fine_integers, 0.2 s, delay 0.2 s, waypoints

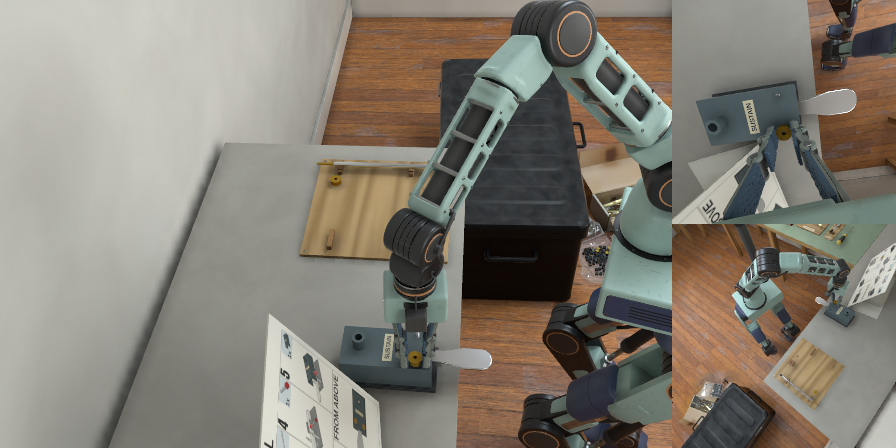R 359 377 908, 1 1 -100, -94 -35 -1, 22. Base. Camera 113 1066 1957, 33 -63 -71, -92 -39 -9
35888,37673,90829,-25744,17813,-24,2233,0,0,0

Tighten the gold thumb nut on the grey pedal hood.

35906,37736,90839,-28819,12195,-124,3150,19,27,1
